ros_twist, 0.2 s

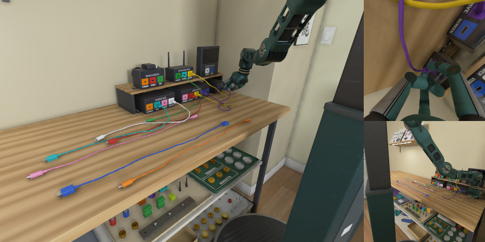R 627 -158 37, 69 19 -70, 67 19 72, 24, tips 0 30 107, 14 8 151, -14 8 151. Base. Camera -311 623 370, 81 -41 -42, -45 -89 1

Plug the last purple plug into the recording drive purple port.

twist: {linear: {x: 0.024, y: 0.008, z: -0.010}, angular: {x: -0.02, y: 0.09, z: -0.03}}
gripper: {position: 0.010}
thumb: {thumb_x: 0.000, thumb_y: 0.000, thumb_z: 0.000}
index: {index_x: 0.000, index_y: 0.000, index_z: 0.000}
middle: {middle_x: 0.000, middle_y: 0.000, middle_z: 0.000}
cmd_vel: {linear: {x: 0.000, y: 0.000}, angular: {z: 0.00}}
